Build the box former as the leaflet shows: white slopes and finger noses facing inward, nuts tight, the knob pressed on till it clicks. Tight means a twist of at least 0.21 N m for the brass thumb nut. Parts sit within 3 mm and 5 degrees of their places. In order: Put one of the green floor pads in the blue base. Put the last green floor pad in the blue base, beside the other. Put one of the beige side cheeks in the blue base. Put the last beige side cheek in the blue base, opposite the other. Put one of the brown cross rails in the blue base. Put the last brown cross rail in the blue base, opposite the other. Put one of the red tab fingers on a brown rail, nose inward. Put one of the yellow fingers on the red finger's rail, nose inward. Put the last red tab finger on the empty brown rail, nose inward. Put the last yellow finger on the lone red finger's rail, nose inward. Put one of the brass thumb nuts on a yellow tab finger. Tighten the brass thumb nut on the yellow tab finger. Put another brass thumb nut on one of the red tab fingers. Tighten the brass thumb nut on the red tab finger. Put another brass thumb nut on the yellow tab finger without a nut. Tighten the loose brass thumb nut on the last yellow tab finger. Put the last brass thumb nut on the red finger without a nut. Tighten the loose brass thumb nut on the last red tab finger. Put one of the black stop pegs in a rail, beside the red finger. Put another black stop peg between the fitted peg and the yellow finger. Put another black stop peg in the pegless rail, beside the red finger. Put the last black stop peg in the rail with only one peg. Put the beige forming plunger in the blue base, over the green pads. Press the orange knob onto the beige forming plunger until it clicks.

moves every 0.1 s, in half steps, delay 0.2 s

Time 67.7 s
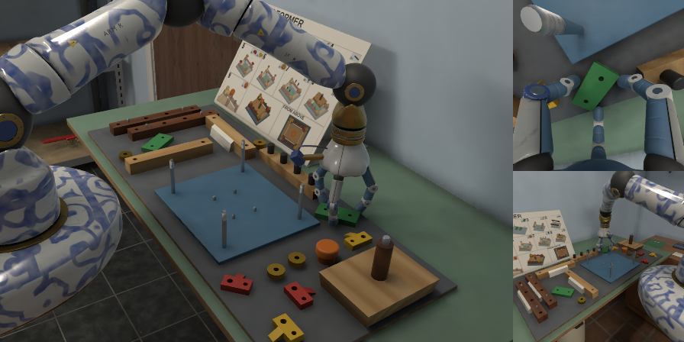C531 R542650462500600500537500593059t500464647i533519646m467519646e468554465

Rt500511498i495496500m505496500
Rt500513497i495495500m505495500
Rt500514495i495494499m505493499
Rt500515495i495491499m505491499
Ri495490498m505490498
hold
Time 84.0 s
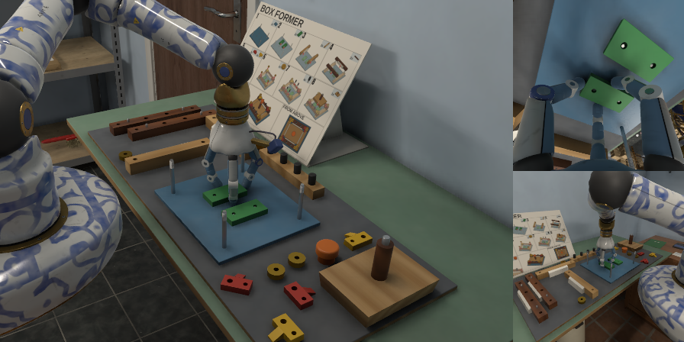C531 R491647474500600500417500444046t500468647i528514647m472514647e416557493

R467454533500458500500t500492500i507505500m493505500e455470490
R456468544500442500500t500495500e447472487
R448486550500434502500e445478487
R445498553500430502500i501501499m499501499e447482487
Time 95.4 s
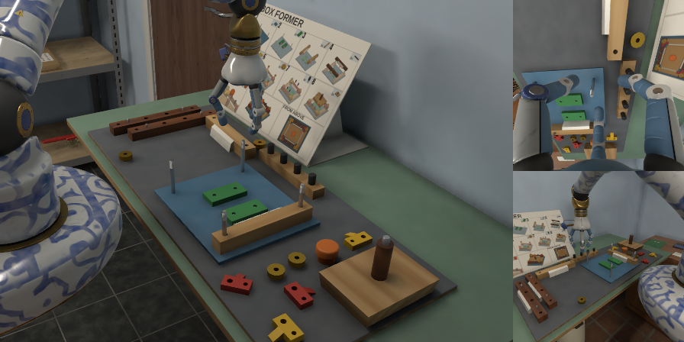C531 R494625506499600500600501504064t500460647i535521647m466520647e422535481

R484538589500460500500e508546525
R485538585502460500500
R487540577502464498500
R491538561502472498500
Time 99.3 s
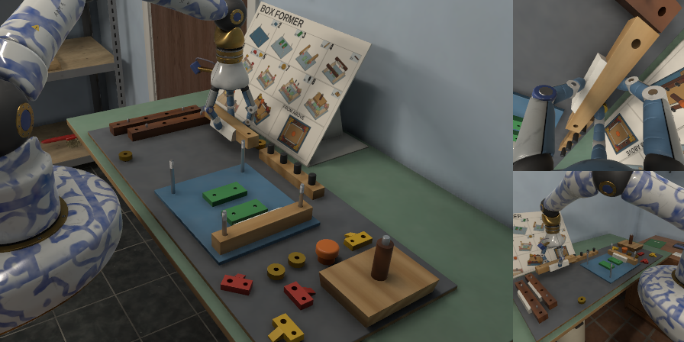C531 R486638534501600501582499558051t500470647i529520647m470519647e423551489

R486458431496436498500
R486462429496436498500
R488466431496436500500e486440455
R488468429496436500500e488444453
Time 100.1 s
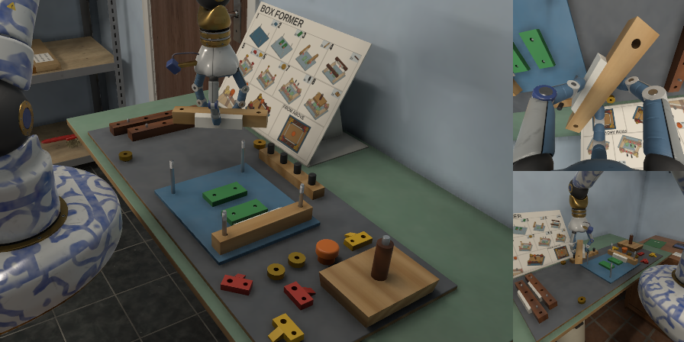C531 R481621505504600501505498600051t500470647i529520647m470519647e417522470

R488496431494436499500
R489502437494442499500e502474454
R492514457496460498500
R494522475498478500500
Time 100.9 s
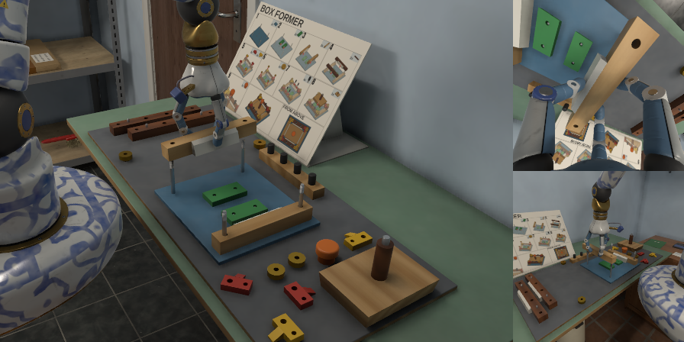C531 R478623485506600500444503583051t500470647i529520647m470519647e418510454

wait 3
R496502496
R495504494498502502500
R494502495
hold
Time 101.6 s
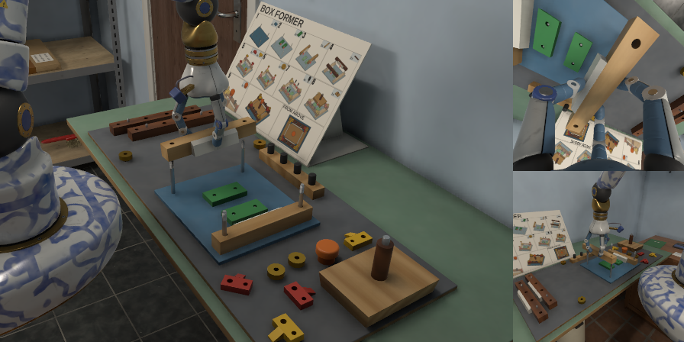C531 R478624485506600500444503583051t500470647i529520647m470519647e418510454

R500500500
hold
hold
hold
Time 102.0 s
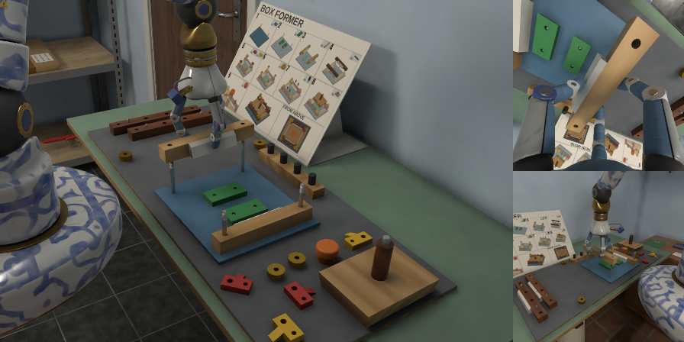C531 R477624484505600499445504583051t500470647i529520647m470519647e418510454

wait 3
R500500500
R498502500
R498504500500498500500
R500506498
R500510498
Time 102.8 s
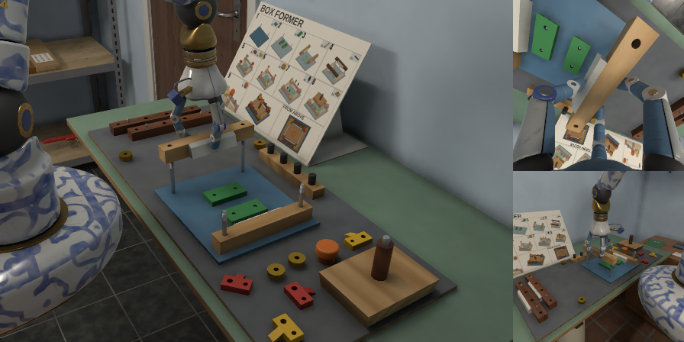C531 R477625485505600499445504583051t500470647i529520647m470519647e418511454

R500514500
R500516500
R500520500
R500522500
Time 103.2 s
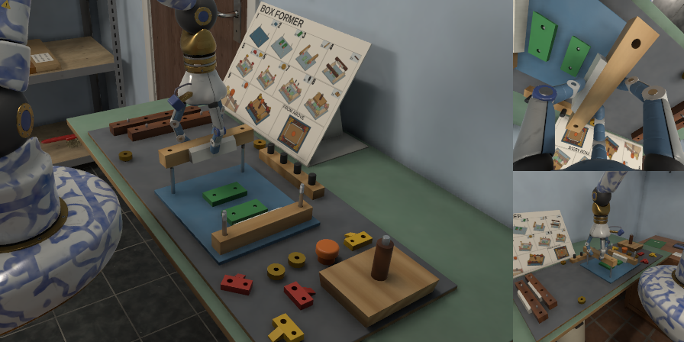C531 R477628484505600499444504583051t500470647i529520647m470519647e419512456

R500526500
R500534498502500504500
R502544498503500506500
R502548498501500506500e528524526
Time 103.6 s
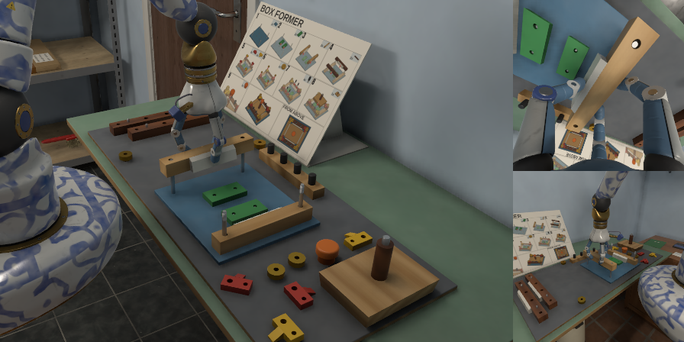C531 R477634484504600499444503583051t500470647i529520647m470519647e422514459

R500544498502500504500e524524526
R500534500
R500520500
R500508498
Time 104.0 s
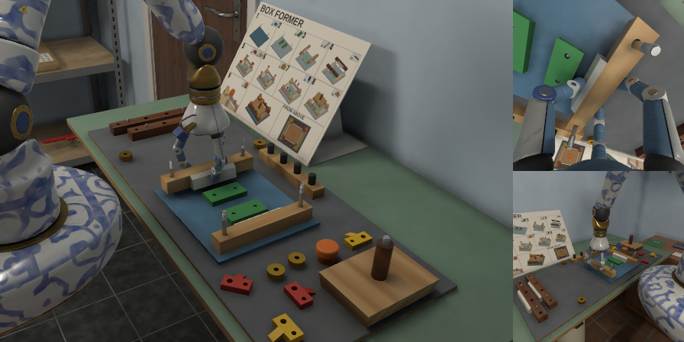C531 R477643484501600500444500583051t500470647i529520647m470519647e427518463

hold
R500500500
hold
Rt500502499i495490498m500498500
Rt500501500i498497500m500499500
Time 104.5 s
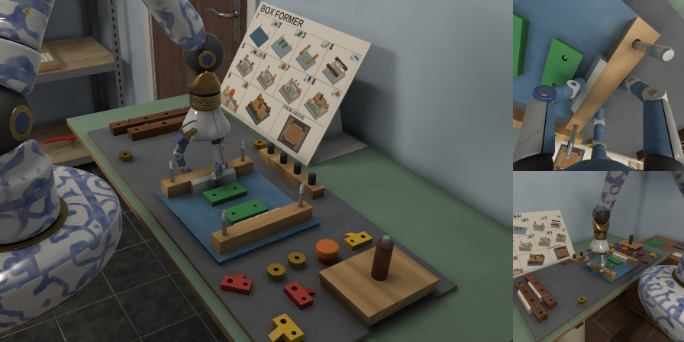C531 R477645484501600501444500583051t500470647i529520647m470519647e429520465

Rt500500499i501500500m499500500
Rt500501500i502501500m499501500
R500500500t500499500i503501500m498501500
Ri503501500m497501500
Rt500494500i506502500m494502500
Rt500492499
Rt500494499i504500500m497500500
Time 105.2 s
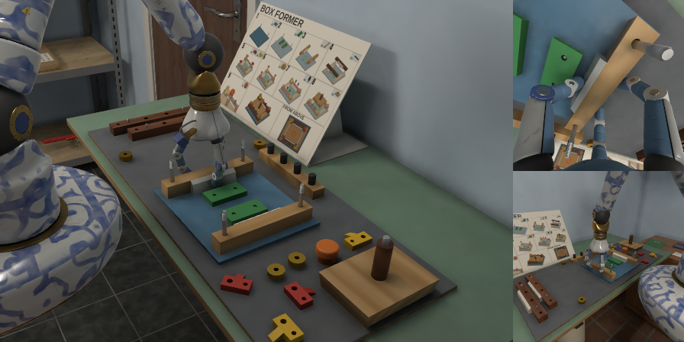C531 R477645484501600501444500583056t500466648i531521647m468521647e428520465

Rt500498499i500498499m501498499
hold
Rt500501500
R498496502m501499500
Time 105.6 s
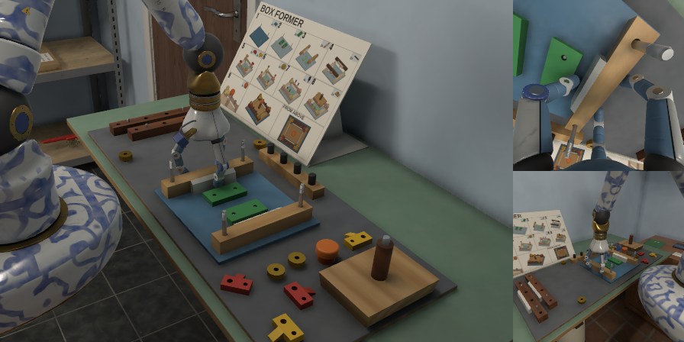C531 R477645485501600501444500583064t500460647i534521646m465520646e428520465

R498480502500502500500i500499500
R498462504500506500500
R493452515500520502500
R485452531500538502500
R476470544500554500500
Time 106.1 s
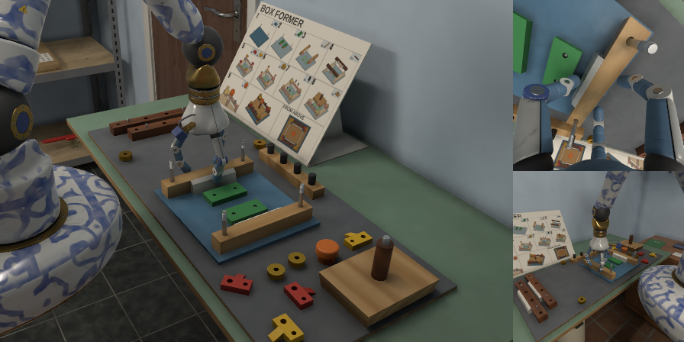C531 R477641485501600501446500584063t500460647i534520646m466520646e426518463

R469488554500566500500
R469498560500570500500e453526538
R469500560500570500500e453530538
R469500560502572500500e457530534
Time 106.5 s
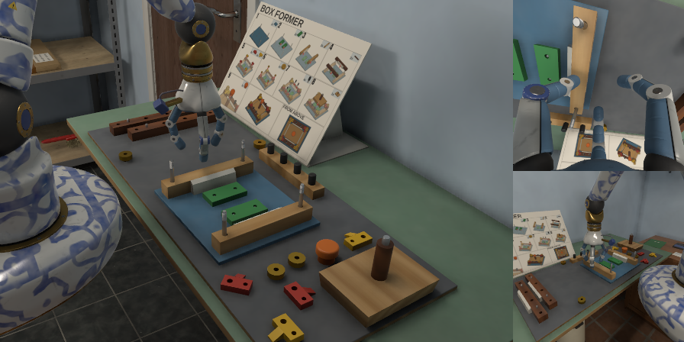C531 R472634494501600501481500598063t500460647i534520646m466520647e418517465

R469500558502572500500
R469500558502572500500
R469500558502570500500
R469500558502570500500
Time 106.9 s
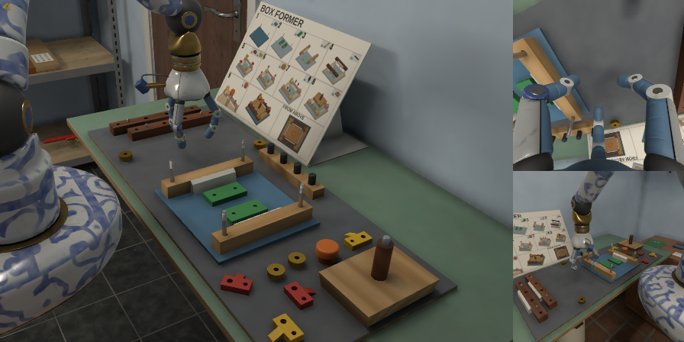C531 R465634507501600500534500594063t500460647i534520646m466520647e408524472

R469500560502570500500e461540529
R469500560502572500500
R469500560502572500500
R469500558502570500500
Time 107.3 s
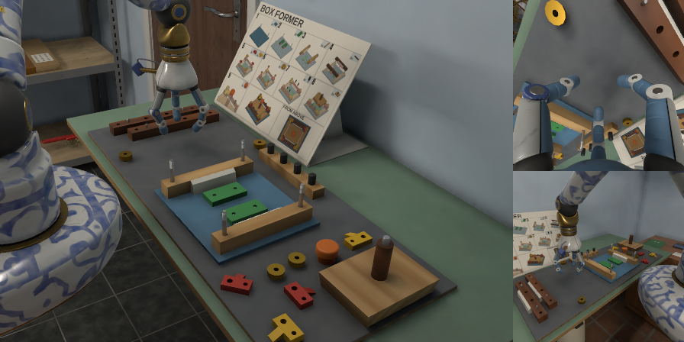C531 R458634519500600500577500564063t500460647i534520646m466520647e399531478

R469500558502570500500
R469500558502570500500e476542520
R469498558502570500500e480544520
R467500559502572500500e486542519
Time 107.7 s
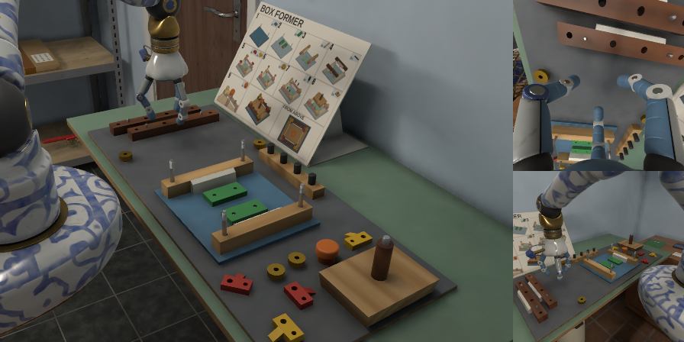C531 R450634534500600500600500509063t500460647i534520646m466520647e392543484

R469500560502572500500e492540517
R471498560504570500500e497538516
R471498560504570500500
R471502556502568500500
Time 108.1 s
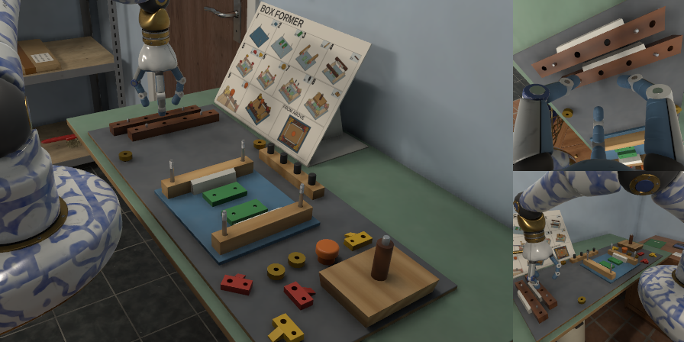C531 R443634545500600499593500463063t500461647i534520646m466520647e390550488

R474506550502560500500
R481514536502544500500
R490520521502526500500
R495514510
